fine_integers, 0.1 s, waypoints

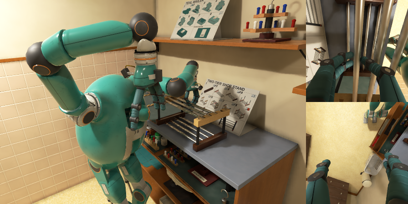R 400 -308 1252, 0 0 -100, -1 100 0, 126, tips 0 -75 146, 12 74 147, -12 74 147. L 301 370 1029, 1 -1 -100, -47 -88 0, 15, tips 0 17 146, 12 -16 147, -12 -16 147. Base. Camera 675 -742 1485, -48 80 -36, 87 50 -4
40035,-30824,125240,-158,31376,-51,12610,0,-7489,14558,1152,7364,14674,-1151,7364,14674,30057,36992,102857,30409,-7673,161,1536,0,1658,14568,1151,-1590,14672,-1152,-1587,14701,0,0,0

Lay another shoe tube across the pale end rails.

40003,-30867,125264,-3,31406,-16,12610,0,-7487,14559,1151,7361,14675,-1152,7361,14675,30071,36994,102861,30427,-7590,-10,2528,0,2158,14568,1151,-2090,14672,-1152,-2087,14701,17,-25,-2
